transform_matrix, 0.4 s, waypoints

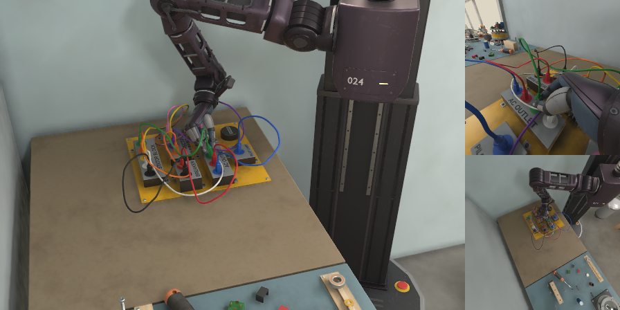R 171 -371 49, 41 49 -77, 80 -59 6, 0, tips 19 35 104, 13 52 107, 5 38 53, -8 36 47, -18 35 43. Base. Camera 1349 -5 829, -81 -21 -55, -24 97 -1
matrix: 0.425 0.805 0.415 0.171 0.640 -0.591 0.491 -0.371 0.640 0.057 -0.766 0.049; gripper: 0.000; thumb: 0.019 0.035 0.104; index: 0.013 0.052 0.107; middle: 0.005 0.038 0.053; ring: -0.008 0.036 0.047; little: -0.018 0.035 0.043
base: 0.000 0.000 0.000

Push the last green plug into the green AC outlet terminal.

matrix: 0.427 0.806 0.410 0.170 0.638 -0.589 0.496 -0.370 0.641 0.050 -0.766 0.051; thumb: 0.014 0.046 0.099; index: 0.016 0.030 0.100; middle: 0.005 0.037 0.053
